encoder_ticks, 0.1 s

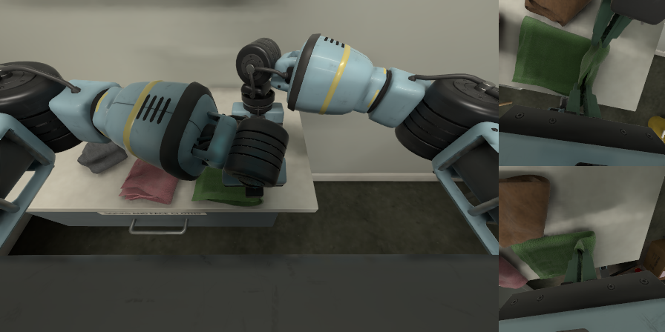R joints 113 12 -86 79 -84 97 -111, 496 -18 853, -25 0 -97, -1 -100 0, 5. L joints 117 12 -94 119 68 -93 108, 403 -8 854, 30 1 -95, 1 -100 -1, 8. Torso joints 362. Base. Head 0 58. Camera 199 0 1249, 53 0 -85, 0 -100 0
3329,2182,1074,2950,1087,3148,782,5,3376,2184,974,3404,2819,988,3274,8,362,0,0,2048,2047,2707

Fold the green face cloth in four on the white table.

3329,2181,1074,2948,1087,3149,782,4,3375,2185,974,3405,2819,989,3273,7,362,-1,30,2048,2047,2707
